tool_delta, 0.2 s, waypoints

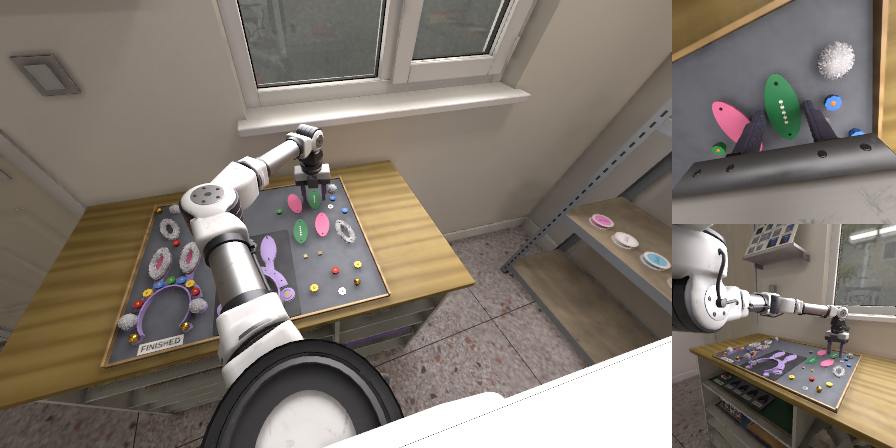R -76 573 623, 0 100 0, 99 0 11, 54. Base. Camera 598, 0 75 66, 100 0 0

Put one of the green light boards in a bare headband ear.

R500501500500500500481 B500500500
